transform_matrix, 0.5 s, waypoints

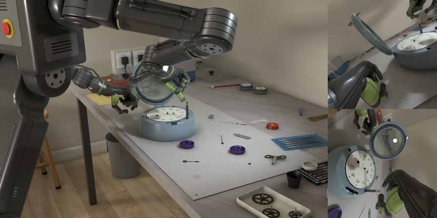R 420 -233 135, 39 -39 -83, 76 65 5, 10, tips 17 29 106, 18 65 108, 7 44 74, -10 40 66, -21 39 60. L 449 45 26, 16 -34 -93, -83 47 -31, 3, tips 17 -34 107, 18 -60 107, 6 -43 74, -10 -40 66, -21 -39 59. Base. Camera -638 -989 554, 74 59 -33, 61 -79 -4
right matrix: -0.523 0.756 0.392 0.420 0.648 0.652 -0.393 -0.233 -0.553 0.049 -0.832 0.135; gripper: 0.010; thumb: 0.017 0.029 0.106; index: 0.018 0.065 0.108; middle: 0.007 0.044 0.074; ring: -0.010 0.040 0.066; little: -0.021 0.039 0.060
left matrix: -0.541 -0.827 0.156 0.449 -0.815 0.469 -0.339 0.045 0.207 -0.311 -0.928 0.026; gripper: 0.003; thumb: 0.017 -0.034 0.107; index: 0.018 -0.060 0.107; middle: 0.006 -0.043 0.074; ring: -0.010 -0.040 0.066; little: -0.021 -0.039 0.059
base: 0.000 0.000 0.000

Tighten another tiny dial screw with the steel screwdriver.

right matrix: -0.449 0.893 0.017 0.428 0.893 0.449 -0.032 -0.238 -0.037 0.001 -0.999 0.135; gripper: 0.011; index: 0.017 0.066 0.108
left matrix: -0.541 -0.827 0.156 0.449 -0.815 0.470 -0.338 0.045 0.206 -0.310 -0.928 0.025; middle: 0.006 -0.043 0.073
